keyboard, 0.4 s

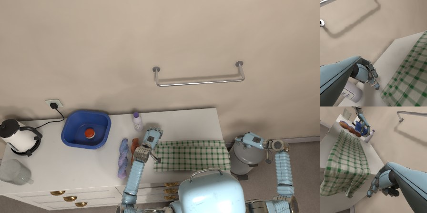R 469 1365 536, 0 100 0, -81 0 58, 5, tips 18 67 128, 16 108 127, 7 70 82, -10 63 71, -21 60 63. L -45 1327 565, 3 100 7, -34 8 -94, 20, tips 16 -70 128, 25 -107 127, 7 -107 127, -11 -108 122, -28 -110 106. Camera 2232, -2 86 52, 100 2 0

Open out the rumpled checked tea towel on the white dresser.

R> a39 r1 s13 i1 e15 j1 x5 thumb 1 1 1 index 0 2 0 middle 0 0 1 ring 0 0 1 L> d2 f12 s15 k1 q4 x10 thumb 0 -4 0 index 0 5 -1 middle 0 2 -1
